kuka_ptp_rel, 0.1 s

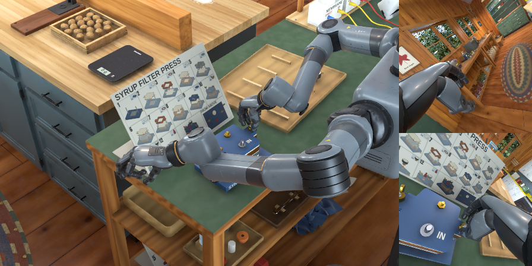R joints 73 32 -84 120 41 -105 121, 487 21 129, 0 -1 -100, 93 -36 0, 21, tips 15 31 125, 26 70 124, 6 67 126, -13 41 67. L joints 66 123 -94 126 14 -39 106, 542 506 266, 36 24 -90, -78 -45 -44, 46, tips 17 -15 124, 26 -78 125, 6 -78 125, -13 -40 67. Torso joints 709. Base. Camera -221 1238 1294, 46 -61 -65, -81 -58 -3

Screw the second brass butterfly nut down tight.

R: PTP_REL {A1 -0.01, A2 0.03, A3 0.00, A4 0.05, A5 -0.01, A6 -0.01, A7 0.01}
R: GRIP(41.8)
R: SET_thumb({thumb_x 1.2, thumb_y -2.7, thumb_z -1.0})
R: SET_index({index_x 0.1, index_y 1.2, index_z 0.0})
R: SET_middle({middle_x 0.0, middle_y 1.9, middle_z -1.0})
L: PTP_REL {A1 0.01, A2 0.03, A3 0.01, A4 0.05, A5 0.00, A6 -0.03, A7 -0.01}
